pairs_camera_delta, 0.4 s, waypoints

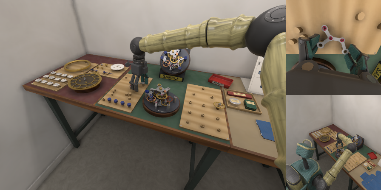R -19 -60 776, 1 79 61, 61 -49 63, 85. Base. Camera 452, 0 -79 -61

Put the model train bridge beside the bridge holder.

position x=+1 y=+4 z=+3 rotation rx=+0.1 ry=+0.0 rz=+0.0 grip=-10 | base forward=+0 left=+0 turn_left=+0.0
